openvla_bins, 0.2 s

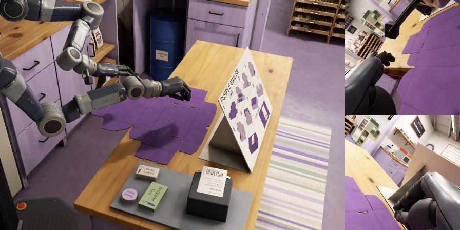R 42 -73 1483, 50 51 69, 75 -66 -5, 0, tips 14 39 124, 21 48 125, 4 49 125, -12 51 122, -28 53 109. L -232 -108 1502, 12 62 78, -89 42 -20, 96, tips 15 36 107, 21 -130 107, 4 -130 108, -13 -131 105, -30 -124 85. Base. Camera 1810, 4 -81 -59

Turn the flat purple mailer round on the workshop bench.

141 150 150 129 130 128 0 128 128 128 128 128 128 128 128 128 128 128 128 128 128 128 129 159 125 128 129 129 255 128 128 128 128 128 128 128 128 128 128 128 128 128 128 128 128 128 128
